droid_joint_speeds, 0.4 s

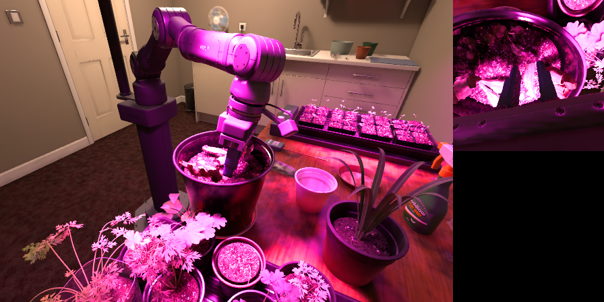R joints 30 71 19 -11 93 -38, 669 -425 194, -15 -13 -98, 14 -98 11, 26. Camera 837 -780 476, -39 76 -52, 89 46 1

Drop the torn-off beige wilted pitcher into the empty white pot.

[0.01, 0.00, 0.11, 0.00, -0.11, 0.01, 0.76]
